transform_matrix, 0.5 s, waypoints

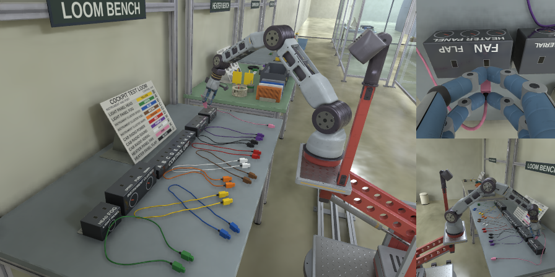R 939 -298 125, 30 0 -95, 0 100 0, 0, tips 18 -4 147, 18 7 147, -18 8 147, -18 -9 147. Base. Camera 420 1260 679, 28 -86 -44, -94 -33 4
matrix: -0.955 0.004 0.297 0.939 0.004 1.000 0.001 -0.298 -0.297 0.003 -0.955 0.125; gripper: 0.000; thumb: 0.018 -0.004 0.147; index: 0.018 0.007 0.147; middle: -0.018 0.008 0.147; ring: -0.018 -0.009 0.147
base: 0.000 0.000 0.000

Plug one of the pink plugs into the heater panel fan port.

matrix: -0.952 0.003 0.305 0.937 0.001 1.000 -0.005 -0.296 -0.305 -0.005 -0.952 0.106; thumb: 0.018 0.008 0.141; index: 0.018 -0.010 0.138; middle: -0.018 -0.010 0.138; ring: -0.018 0.010 0.138
